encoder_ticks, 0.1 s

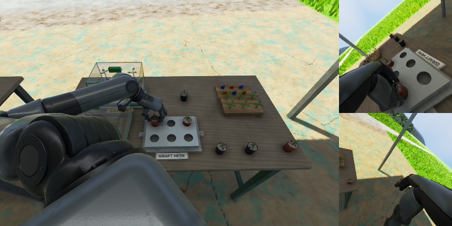R joints 59 93 -17 118 91 -93 44, 513 -304 1319, 0 0 -100, 100 0 0, 96, tips 17 -13 122, 29 106 123, 6 107 125, -18 107 121. L joints -51 56 30 128 89 -56 -43, 313 439 892, -1 -1 -100, -80 60 0, 32, tips 17 -21 123, 26 -70 125, 6 -70 124, -13 -42 57. Torso joints 696. Base. Head 52 50. Camera 98 60 1446, 40 50 -77, 78 -62 0
2722,3103,1850,3392,3089,995,2547,96,17,-13,122,29,106,123,6,107,125,-18,107,121,1465,2683,2394,3505,3063,1414,1560,32,17,-21,123,26,-70,125,6,-70,124,-13,-42,57,696,0,0,2048,2634,2617

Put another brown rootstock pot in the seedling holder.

2721,3104,1851,3392,3090,996,2547,96,17,-13,122,29,106,124,6,107,125,-18,107,121,1473,2680,2370,3494,3051,1427,1551,17,18,-32,121,26,-65,124,6,-63,123,-13,-42,57,696,0,0,2048,2634,2617
